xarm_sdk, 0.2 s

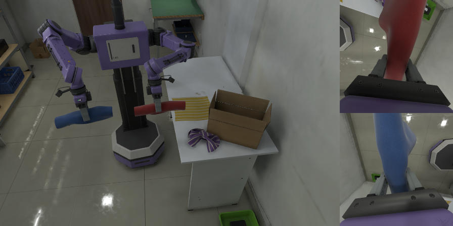R 623 -240 359, 21 2 -98, -97 -8 -21, 50. L 630 111 339, 31 -1 -95, 95 -3 31, 50. Base. Camera 1490 -34 1102, -71 17 -68, 24 97 -1
right.set_servo_cartesian([623.2, -239.6, 359.1, -167.8, 0.1, -85.6])
right.set_gripper_position(449)
left.set_servo_cartesian([629.8, 111.1, 339.5, 162.1, 0.1, 87.9])
left.set_gripper_position(450)
base.move(0.0, 0.0, 0.0)

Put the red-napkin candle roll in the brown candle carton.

right.set_servo_cartesian([623.9, -239.6, 359.4, -167.9, 0.1, -85.5])
right.set_gripper_position(359)
left.set_servo_cartesian([630.5, 111.3, 339.7, 162.1, 0.1, 87.9])
left.set_gripper_position(359)
base.move(5.3, 0.0, 0.0)
